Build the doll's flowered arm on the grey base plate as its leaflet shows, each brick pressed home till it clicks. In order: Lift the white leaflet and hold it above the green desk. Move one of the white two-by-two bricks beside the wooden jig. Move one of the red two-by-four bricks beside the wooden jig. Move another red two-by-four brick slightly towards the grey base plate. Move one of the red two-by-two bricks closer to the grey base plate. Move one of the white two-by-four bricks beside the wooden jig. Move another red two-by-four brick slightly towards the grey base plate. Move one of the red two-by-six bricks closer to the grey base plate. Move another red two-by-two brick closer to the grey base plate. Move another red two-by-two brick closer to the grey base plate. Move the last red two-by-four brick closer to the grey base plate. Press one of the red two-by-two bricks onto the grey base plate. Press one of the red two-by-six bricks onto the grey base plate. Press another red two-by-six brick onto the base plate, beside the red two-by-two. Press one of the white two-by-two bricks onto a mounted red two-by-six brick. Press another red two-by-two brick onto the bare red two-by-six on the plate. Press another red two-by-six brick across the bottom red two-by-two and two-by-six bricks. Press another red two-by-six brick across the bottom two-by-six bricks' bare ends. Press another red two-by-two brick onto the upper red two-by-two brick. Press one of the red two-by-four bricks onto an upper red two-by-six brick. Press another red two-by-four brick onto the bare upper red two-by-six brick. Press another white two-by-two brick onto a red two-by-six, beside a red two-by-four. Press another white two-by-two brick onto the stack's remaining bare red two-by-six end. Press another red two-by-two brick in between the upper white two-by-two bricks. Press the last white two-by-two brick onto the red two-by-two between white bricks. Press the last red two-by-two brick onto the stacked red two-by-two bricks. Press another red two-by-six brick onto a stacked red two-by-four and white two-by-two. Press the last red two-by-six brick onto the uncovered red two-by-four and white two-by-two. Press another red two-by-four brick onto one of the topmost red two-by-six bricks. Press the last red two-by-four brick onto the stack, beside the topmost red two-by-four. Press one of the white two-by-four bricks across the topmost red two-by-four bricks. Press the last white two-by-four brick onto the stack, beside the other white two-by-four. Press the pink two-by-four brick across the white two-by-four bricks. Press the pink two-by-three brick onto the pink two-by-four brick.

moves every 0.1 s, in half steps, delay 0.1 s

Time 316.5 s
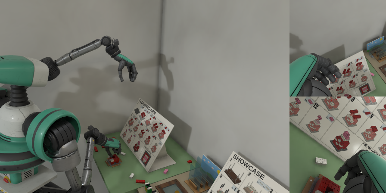C522 R464708527513599507587486547013t515527624i515567625m506543574r490540566l479539560e440690430 L481595538505593465409490460045t515483624i521423625m504423625r487423622l472420609e381584533

R499530497
R504530498
R504526500
R503508502t500497501
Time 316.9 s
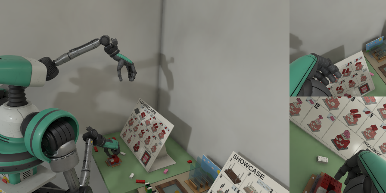C522 R463709526513599508587485547011t515529623i515567625m506543574r490540566l479539560e439690429 L480594537506594465409491460045t515483624i521423625m504423625r487423622l472420609e380584533

R502490501t500496502
R503476502
R502470501
R498478499t500501500
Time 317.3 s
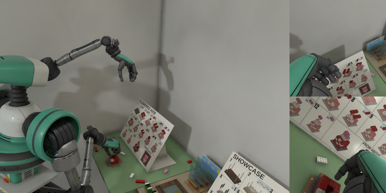C522 R464706527513599507587486547015t515526625i515567625m506543574r490540566l479539560e440690431 L481595538505593465409490460045t515483624i521423625m504423625r487423622l472420609e381584533

Rt500501499
hold
hold
R494492513498484499500t500502500
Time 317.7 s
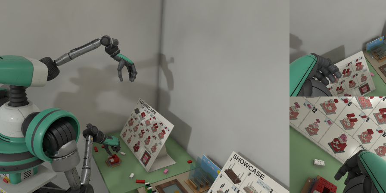C522 R463704526513599507587485547014t515527624i515567625m506543574r490540566l479539560e440690432 L481594537505594465409490460045t515483624i521423625m504423625r487423622l472420609e380584533

R486486527497466501500t500505499i500497499
R480488541497452501500t501517495i502485496m500500498r500501498l500500498e536490510
R477496549497446501500t500501500i500500501m500500501r499500500l501500500
R474502555497444501500t501510497i501491498m500500499r500500499l500500499
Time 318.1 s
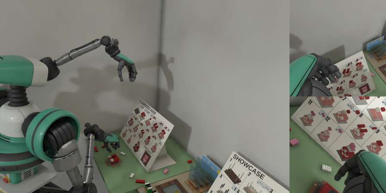C522 R460702533511599508572487568000t516537622i516558623m506543573r490540565l479539559e446689434 L481594537505594465409490460045t515483624i521423625m504423625r487423622l472420609e380584533

R471506555497442501500t500492502i499506502m500500501r500500501l500500501
R471506555497442501500
R472506553497442501500i499507502
R471506555497442501500t499496501
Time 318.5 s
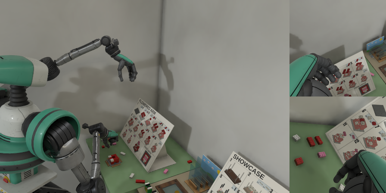C522 R455704545507599508539490592007t516531623i516563625m506543574r490540566l479539559e453686440 L481595537505594465409490460045t515483624i521423625m504423625r487423622l472420609e380584533

R471506555497442501500
R473506556497442501500
R473506556497442501500
R473506556497442501500
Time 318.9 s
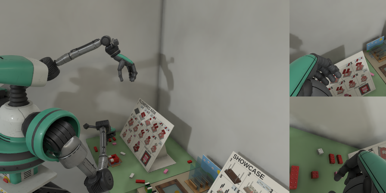C522 R449706556504600506497494600011t515528624i515565625m506543574r490540566l479539559e459681451 L481595537505594465409490460045t515483624i521423625m504423625r487423622l472420609e380584533

R471506555497442501500
R471506555499444502500
R471506555497444501500
R471510555497442501500
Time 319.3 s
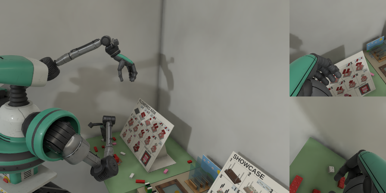C522 R443707568501600504457497590011t515528624i515565625m506543574r490540566l479539559e461674466 L481595537505594465409490460045t515483624i521423625m504423625r487423622l472420609e380584533

R474512555497444501500
R479518543497454501500
R485518528499464502500
R493512512500480500500
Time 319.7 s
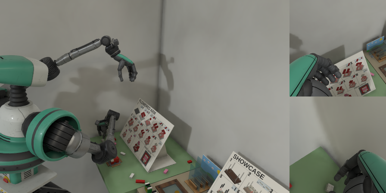C522 R438711578499600501427499569011t515528624i515565625m506543574r490540566l479539559e456664482 L481595538505594465409490460045t515483624i521423625m504423625r487423622l472420609e380584533

hold
hold
hold
R505504499500502500500
